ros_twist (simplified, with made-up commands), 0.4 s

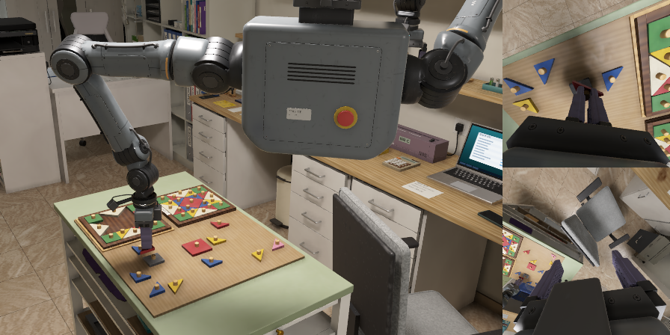R 496 -219 531, 0 0 -100, 0 -100 0, 94. L 116 470 69, 0 0 -100, 97 26 0, 11. Base. Camera -1138 -34 866, 91 15 -39, 17 -99 2

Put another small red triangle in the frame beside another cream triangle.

right_twist: {linear: {x: 0.000, y: 0.000, z: 0.000}, angular: {x: 0.00, y: 0.00, z: 0.00}}
right_gripper: {position: 0.094}
left_twist: {linear: {x: 0.125, y: 0.183, z: 0.000}, angular: {x: 0.00, y: 0.00, z: 0.00}}
left_gripper: {position: 0.000}
cmd_vel: {linear: {x: 0.000, y: 0.000}, angular: {z: 0.000}}
